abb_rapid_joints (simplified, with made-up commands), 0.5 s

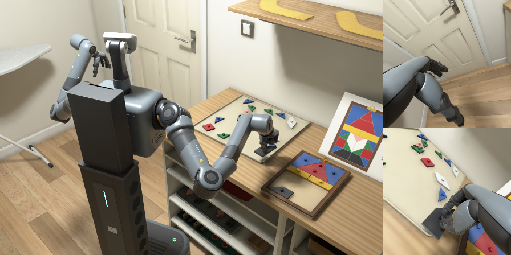R joints -49 47 45 136 62 -65 11, 325 -520 79, 0 1 -100, 98 -19 0, 1, tips 16 33 124, 24 57 125, 6 44 70, -13 40 62. L joints 8 49 31 131 58 -108 16, 450 426 228, 0 0 -100, -100 0 0, 96, tips 17 13 122, 29 -106 123, 6 -107 125, -18 -107 121. Torso joints 575. Base. Camera -999 -796 1105, 74 36 -57, 42 -91 -3
T_ROB_R: MoveAbsJ [-49.3,46.7,45.0,136.0,62.4,-65.3,10.9], v10, fine, tool0;
T_ROB_R: g_MoveTo 1.2;
T_ROB_R: Set_thumb [16.4,32.6,123.8];
T_ROB_R: Set_index [24.4,57.0,125.3];
T_ROB_R: Set_middle [5.6,43.6,70.5];
T_ROB_R: Set_ring [-13.2,40.2,62.5];
T_ROB_L: MoveAbsJ [7.6,48.9,31.0,130.8,57.8,-108.2,15.9], v10, fine, tool0;
T_ROB_L: g_MoveTo 96.0;
T_ROB_L: Set_thumb [16.9,12.6,122.0];
T_ROB_L: Set_index [29.1,-106.0,123.5];
T_ROB_L: Set_middle [5.6,-106.9,124.6];
T_ROB_L: Set_ring [-18.0,-107.0,121.0];
Set_torso [574.6];
Set_base [0.0,0.0,0.0];

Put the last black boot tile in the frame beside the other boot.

T_ROB_R: MoveAbsJ [-49.7,32.3,50.5,134.7,42.5,-75.1,32.7], v300, fine, tool0;
T_ROB_R: g_MoveTo 0.0;
T_ROB_R: Set_thumb [17.6,37.8,122.7];
T_ROB_R: Set_index [24.4,51.3,123.5];
T_ROB_R: Set_middle [5.6,43.6,70.4];
T_ROB_R: Set_ring [-13.1,40.2,62.4];
T_ROB_L: MoveAbsJ [7.7,48.9,31.0,130.8,57.8,-108.3,15.9], v10, fine, tool0;
